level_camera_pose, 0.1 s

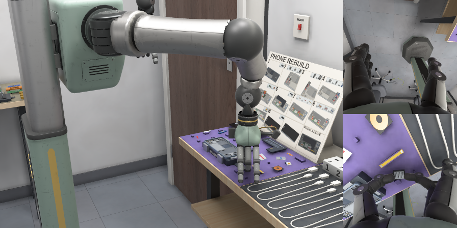R 208 615 1181, -1 100 -7, -12 -7 -99, 19, tips 0 -20 129, 23 92 137, 0 16 130, -23 96 135. L -112 377 1775, 0 100 0, 40 0 -92, 126, tips 0 76 145, 23 -74 147, 0 -74 147, -23 -74 147. Base. Camera 632, -2 34 94, 100 4 0
R552654545499600493488493401019t500500500i500500500m500500500r500500500 L472594694500600500540500408126t500500500i500500500m500500500r500500500 B500500500

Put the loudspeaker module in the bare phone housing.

R552653545499600493488493401004t500502499i500499501m500497499r500497502
